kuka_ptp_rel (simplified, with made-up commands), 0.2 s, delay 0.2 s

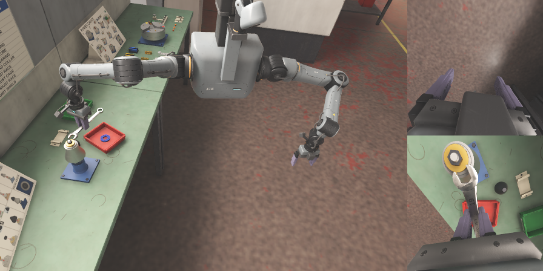R joints 120 24 94 105 66 22 -14, 196 -670 1111, 0 0 -100, -48 -88 0, 19. L joints -10 81 -11 119 -75 -18 116, 298 444 917, 0 0 -100, 0 -100 0, 94. Torso joints 498. Base. Camera 1147 -259 2043, -68 12 -72, 9 99 8

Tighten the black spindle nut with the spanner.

R: PTP_REL {A1 -0.01, A2 -0.14, A3 0.65, A4 -1.13, A5 -0.12, A6 0.36, A7 1.32}
R: GRIP(0.2)
L: PTP_REL {A1 0.07, A2 -0.05, A3 -0.02, A4 -0.02, A5 -0.06, A6 -0.02, A7 -0.01}
